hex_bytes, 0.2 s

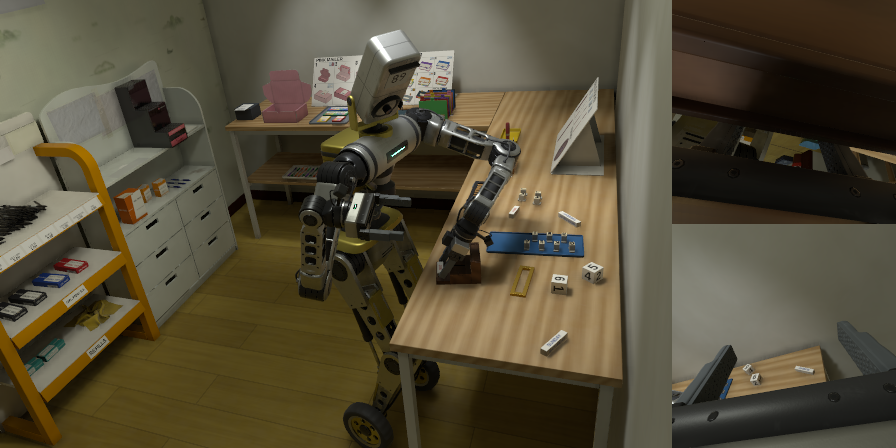R 63 613 1132, 96 10 -25, -26 18 -95, 110. L 192 979 1468, -49 87 8, -16 0 -99, 73. Base. Camera 1009, -7 47 88, 99 14 0

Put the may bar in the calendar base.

8008008008008008000008008008008008008004AF800800800
